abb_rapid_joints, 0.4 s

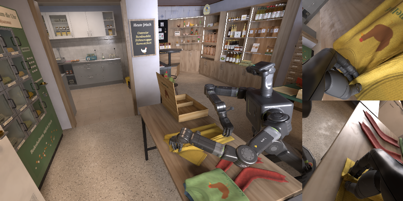R joints 100 19 -96 121 99 -49 -20, 274 79 816, 0 1 -100, -46 89 1, 5, tips 15 34 124, 21 53 126, 4 55 125, -13 52 122, -28 53 109. L joints 77 44 -50 65 91 -77 -47, 631 295 817, 0 0 -100, -51 86 0, 10, tips 15 -28 125, 21 -53 126, 4 -54 125, -12 -53 122, -28 -90 109. Torso joints 171. Base. Camera 596 1066 1543, 24 -88 -42, -97 -24 -6
T_ROB_R: MoveAbsJ [100.2,18.6,-95.5,120.6,98.7,-49.3,-20.2], vmax, fine, tool0;
T_ROB_R: g_MoveTo 4.9;
T_ROB_R: Set_thumb [15.2,34.1,124.3];
T_ROB_R: Set_index [20.8,53.2,126.0];
T_ROB_R: Set_middle [4.2,54.8,125.5];
T_ROB_R: Set_ring [-12.6,52.4,121.8];
T_ROB_R: Set_little [-27.5,53.3,109.3];
T_ROB_L: MoveAbsJ [77.2,43.5,-50.2,64.7,91.1,-76.7,-46.8], vmax, fine, tool0;
T_ROB_L: g_MoveTo 10.3;
T_ROB_L: Set_thumb [15.4,-28.4,125.2];
T_ROB_L: Set_index [20.8,-53.4,125.5];
T_ROB_L: Set_middle [4.3,-54.1,125.5];
T_ROB_L: Set_ring [-12.4,-52.7,121.8];
T_ROB_L: Set_little [-28.2,-90.0,109.0];
Set_torso [170.7];
Set_base [0.0,0.0,0.0];

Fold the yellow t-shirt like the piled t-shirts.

T_ROB_R: MoveAbsJ [99.9,19.3,-95.7,120.7,99.0,-49.7,-21.1], vmax, fine, tool0;
T_ROB_R: g_MoveTo 0.0;
T_ROB_R: Set_thumb [15.2,39.1,124.3];
T_ROB_R: Set_index [20.8,47.8,124.9];
T_ROB_R: Set_middle [4.1,46.5,124.8];
T_ROB_R: Set_ring [-12.6,47.4,121.7];
T_ROB_R: Set_little [-27.5,49.9,109.3];
T_ROB_L: MoveAbsJ [77.2,42.7,-50.4,64.2,90.8,-76.4,-46.8], vmax, fine, tool0;
T_ROB_L: g_MoveTo 0.0;
T_ROB_L: Set_thumb [15.5,-35.0,124.2];
T_ROB_L: Set_index [20.8,-49.5,125.5];
T_ROB_L: Set_middle [4.3,-50.1,125.5];
T_ROB_L: Set_ring [-12.4,-47.7,121.8];
T_ROB_L: Set_little [-27.9,-90.1,109.0];
